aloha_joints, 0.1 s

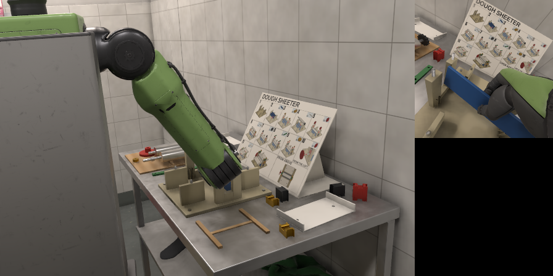R joints 2 33 124 -113 85, 413 -365 132, 12 8 -99, 18 -98 -5, 0, tips 15 39 124, 20 56 125, 4 54 125, -13 51 122. Torso joints 810. Base. Camera -729 -159 533, 94 -19 -28, -22 -97 -6
[0.027, 0.569, 2.167, -1.980, 1.481, 0.00, 0.015, 0.039, 0.124, 0.020, 0.056, 0.125, 0.004, 0.054, 0.125, -0.013, 0.051, 0.122, 0.810, 0.000, 0.000, 0.000]

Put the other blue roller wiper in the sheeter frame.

[0.039, 0.570, 2.177, -2.000, 1.475, 0.00, 0.014, 0.058, 0.116, 0.020, 0.044, 0.120, 0.005, 0.047, 0.122, -0.012, 0.050, 0.121, 0.785, 0.000, 0.000, 0.000]
